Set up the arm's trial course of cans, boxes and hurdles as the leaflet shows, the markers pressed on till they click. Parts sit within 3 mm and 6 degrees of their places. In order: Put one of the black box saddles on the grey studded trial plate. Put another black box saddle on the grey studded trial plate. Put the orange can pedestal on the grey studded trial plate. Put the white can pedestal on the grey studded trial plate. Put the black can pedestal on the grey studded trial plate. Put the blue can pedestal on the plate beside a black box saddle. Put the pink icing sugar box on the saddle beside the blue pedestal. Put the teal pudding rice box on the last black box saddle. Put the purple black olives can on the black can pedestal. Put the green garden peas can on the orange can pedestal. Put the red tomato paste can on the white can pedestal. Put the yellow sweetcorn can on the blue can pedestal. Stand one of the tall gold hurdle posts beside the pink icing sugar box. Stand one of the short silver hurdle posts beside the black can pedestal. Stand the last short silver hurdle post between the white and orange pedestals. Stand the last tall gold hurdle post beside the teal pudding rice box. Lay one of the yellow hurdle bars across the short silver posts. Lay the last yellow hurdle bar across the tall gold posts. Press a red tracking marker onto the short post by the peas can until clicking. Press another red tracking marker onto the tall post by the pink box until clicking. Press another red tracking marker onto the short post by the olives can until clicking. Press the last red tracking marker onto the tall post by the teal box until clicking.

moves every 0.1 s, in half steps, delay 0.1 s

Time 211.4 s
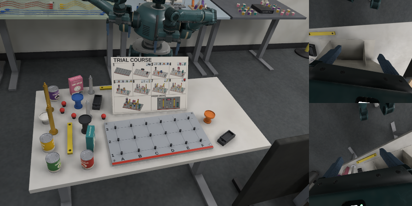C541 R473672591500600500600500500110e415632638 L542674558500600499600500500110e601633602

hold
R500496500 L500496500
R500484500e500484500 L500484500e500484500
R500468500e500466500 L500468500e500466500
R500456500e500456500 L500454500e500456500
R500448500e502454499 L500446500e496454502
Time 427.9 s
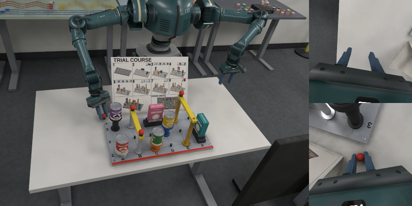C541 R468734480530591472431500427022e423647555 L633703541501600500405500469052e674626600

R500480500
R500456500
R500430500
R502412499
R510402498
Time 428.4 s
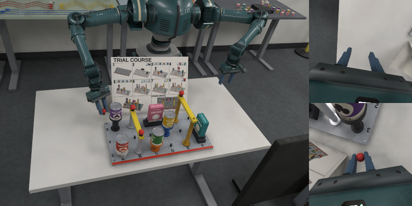C541 R468720480530591472431500427022e421643559 L633703541501600500405500469052e674626600

R519400494502502499500
R530400490
R540404486500502500500
R546408486500502500500
R550416484500504500500e514498466
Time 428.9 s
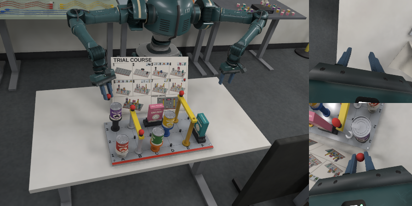C541 R475696477529591472430500428022e421640559 L633703541501600500405500469052e674626600

R563438479500504500500e524500453
R578462475500506500500e533506443
R589482470500506500500e543508435
R597488469500506500500e552510431
R599492468500508500500
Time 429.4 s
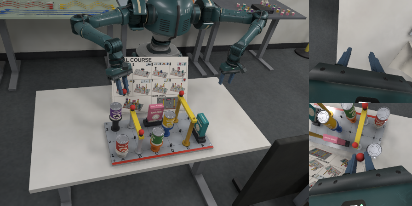C541 R498683470528592471427501432022e432642542 L633703541501600500405501469052e674626600

R601492467500508500500
R601492467499508498500
R599492468497508499500
R599490468498506501500
R599490468500506500500
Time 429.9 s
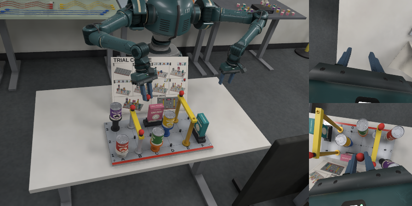C541 R522681462526591469422501437022e447643527 L633703541501600500405501469052e674626600

R599492468500508500500
R599492468498508501500
R600492470498506501500
R600490470499506498500
R599492468499508498500
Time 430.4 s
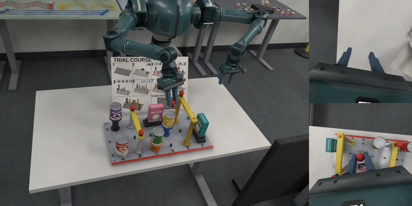C541 R549679454524592468418501442022e473642515 L633703541501600500405501469052e674626600

R595494468497508499500
R584502472498506501500
R565514480498504501500
R540526486
R518534491499502498500
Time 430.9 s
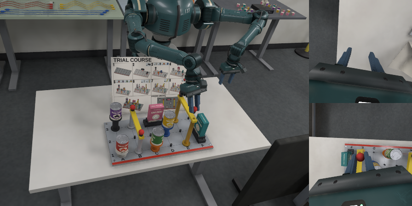C541 R572681447521592466415500447022e503640514 L633703541501600500405500469052e674626600

R507524495
hold
hold
hold
hold
R500504500
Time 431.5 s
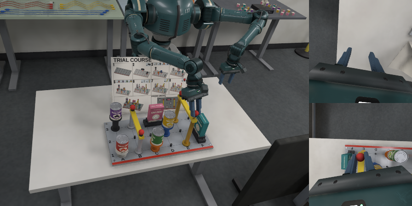C541 R573684446522592466415501448022e505641514 L633703541501600500405500469052e674626600

R500508500
R500510500
R500510500
R500510500
R500510500
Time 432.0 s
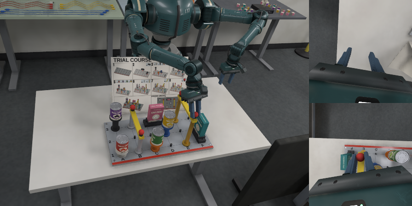C541 R573686446522592466415501448022e504642514 L633703541501600500405500469052e674626600

R500510500
R500510500
R500510500
R500514500
R500518500
